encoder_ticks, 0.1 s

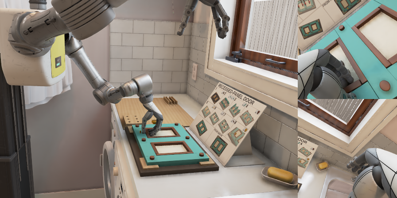R joints 79 74 -38 94 -104 96 -141, 626 -317 528, 0 0 -100, 99 -11 0, 104, tips 9 -10 133, 25 112 135, 7 113 135, -11 113 131. L joints 29 14 -50 110 16 -108 71, 508 25 55, -33 -5 -94, -93 -15 34, 21, tips 15 -32 134, 25 -69 136, 7 -69 135, -12 -69 132. Torso joints 914. Base. Camera 423 -1147 560, 7 96 -28, 100 -6 5
2950,2894,1618,3112,862,3136,448,104,9,-10,133,25,112,135,7,113,135,-11,113,131,2373,2208,1478,3304,2228,816,2856,21,15,-32,134,25,-69,136,7,-69,135,-12,-69,132,914,0,0,2048

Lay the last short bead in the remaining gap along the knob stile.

2950,2893,1618,3112,862,3136,448,104,9,-10,133,25,112,135,7,113,135,-11,113,131,2370,2207,1476,3309,2226,812,2857,21,15,-32,134,25,-69,136,7,-69,135,-12,-69,132,914,0,0,2048
